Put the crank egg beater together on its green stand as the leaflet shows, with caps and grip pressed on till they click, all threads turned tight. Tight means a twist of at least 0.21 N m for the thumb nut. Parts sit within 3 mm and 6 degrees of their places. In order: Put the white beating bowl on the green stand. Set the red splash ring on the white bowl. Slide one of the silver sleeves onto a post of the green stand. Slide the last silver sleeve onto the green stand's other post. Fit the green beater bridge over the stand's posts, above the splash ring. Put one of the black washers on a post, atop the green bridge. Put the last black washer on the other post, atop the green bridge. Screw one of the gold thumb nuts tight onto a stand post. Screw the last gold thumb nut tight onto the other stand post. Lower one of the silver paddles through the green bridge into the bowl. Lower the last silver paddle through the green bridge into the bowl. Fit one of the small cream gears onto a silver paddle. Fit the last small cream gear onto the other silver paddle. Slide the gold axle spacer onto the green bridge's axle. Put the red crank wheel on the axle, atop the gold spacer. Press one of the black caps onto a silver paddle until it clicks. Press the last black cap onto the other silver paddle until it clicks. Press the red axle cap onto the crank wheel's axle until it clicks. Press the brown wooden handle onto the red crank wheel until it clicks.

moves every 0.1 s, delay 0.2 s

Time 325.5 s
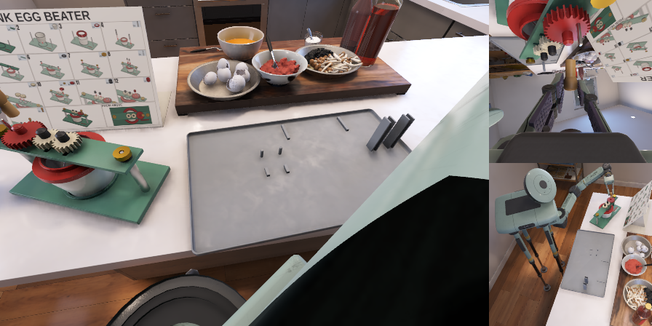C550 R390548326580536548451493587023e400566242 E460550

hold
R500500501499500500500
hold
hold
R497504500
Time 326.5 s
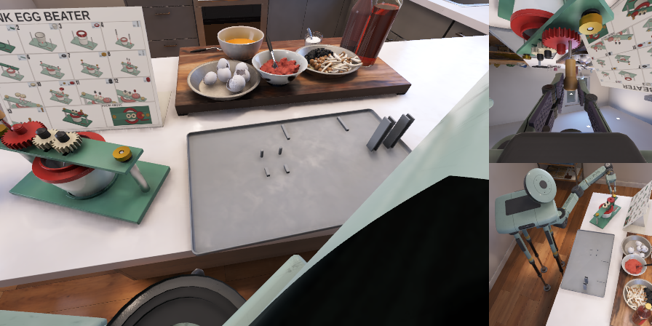C550 R385551327580535548449500586023e400566246 E460550

R500512500
R500512500
R500511500
R500510500
R500509500
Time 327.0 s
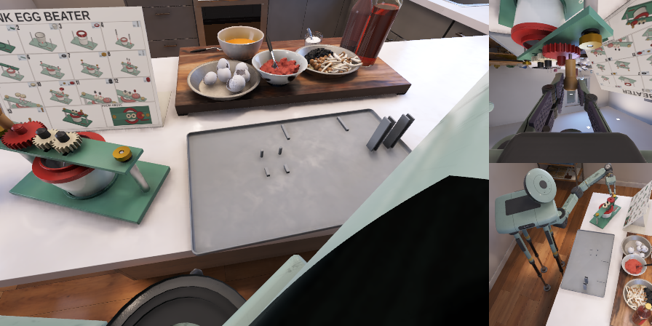C550 R385556327580535548448500586023e400569244 E460550

R500507500
R501510501499500501500
R501512501
hold
hold
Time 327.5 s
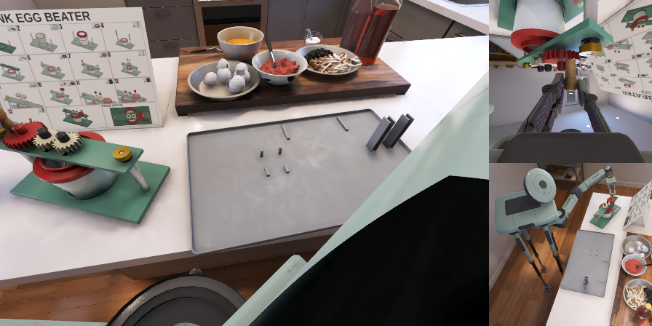C550 R384558327580534549448498585023e399572244 E460550

hold
R501505501
R501499500
R501496500
R500495500
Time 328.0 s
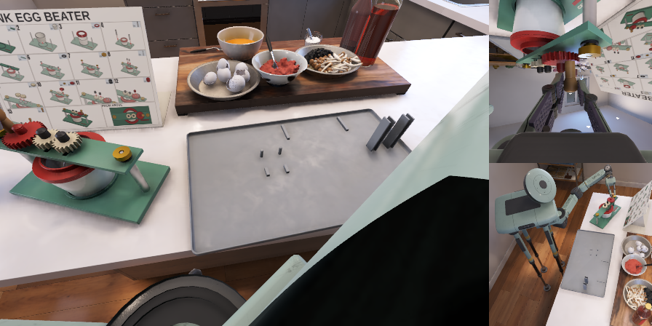C550 R385558327580535549448499586023e400571244 E460550

R500495500
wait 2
R499495499
R499496499
R499497499
R499498499501500499516
hold
